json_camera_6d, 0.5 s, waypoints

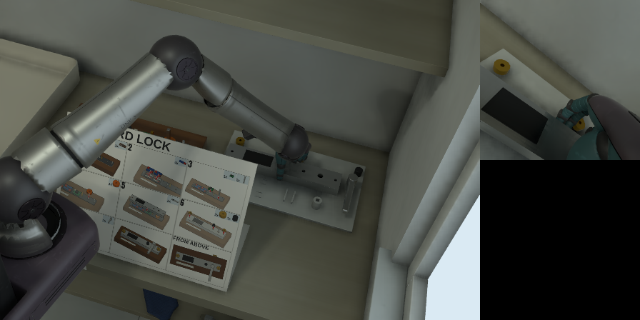R 111 18 1517, -9 68 73, 29 -68 67, 49, tips 15 15 124, 24 79 125, 6 79 125, -10 40 62, -21 39 56. Base. Camera 1938, 9 -68 -73
{"arm": {"position": [0.111, 0.018, 1.517], "rotation": [-0.954, -0.269, 0.132, 0.286, -0.682, 0.673], "gripper": 0.049, "thumb": [0.015, 0.015, 0.124], "index": [0.024, 0.079, 0.125], "middle": [0.006, 0.079, 0.125], "ring": [-0.010, 0.040, 0.062], "little": [-0.021, 0.039, 0.056]}, "base": [0.000, 0.000, 0.000]}

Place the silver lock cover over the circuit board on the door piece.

{"arm": {"position": [0.101, -0.037, 1.461], "rotation": [-0.944, -0.293, 0.154, 0.318, -0.672, 0.669], "gripper": 0.034, "thumb": [0.018, 0.050, 0.114], "index": [0.023, 0.060, 0.122], "middle": [0.005, 0.060, 0.120], "ring": [-0.010, 0.041, 0.058], "little": [-0.021, 0.040, 0.052]}, "base": [0.000, 0.000, 0.000]}
